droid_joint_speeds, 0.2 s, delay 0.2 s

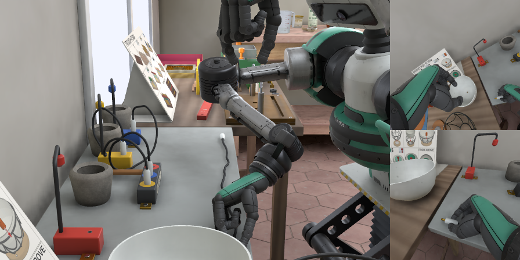R joints 97 11 -103 117 -153 75 -37, 413 183 866, 11 61 -79, 99 -17 1, 2, tips 15 34 124, 16 57 126, 7 44 67, -10 40 60, -21 40 54. L joints 118 61 -49 110 88 -115 45, 420 264 1216, -1 1 -100, -100 0 1, 16, tips 15 -26 125, 15 -68 125, 6 -44 74, -9 -40 66, -21 -39 59. Torso joints 187. Base. Camera 615 994 1343, -15 -94 -30, -99 16 -1

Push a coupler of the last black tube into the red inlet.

[0.27, 0.11, 0.19, -0.14, 0.41, -0.17, -0.45, 1.00, 0.000, 0.000, 0.000, 0.000, 0.000, 0.000, 0.000, 0.000, -0.007, 0.000, 0.000, 0.000, -0.001, 0.001, -0.005, 0.00, 0.00, 0.00, 0.00, 0.00, 0.00, 0.00, 0.84, 0.000, 0.000, 0.000, 0.000, 0.000, 0.000, 0.000, 0.000, 0.000, 0.000, 0.000, 0.000, 0.000, 0.000, 0.000, 0.000, 0.000, 0.000, 0.00]
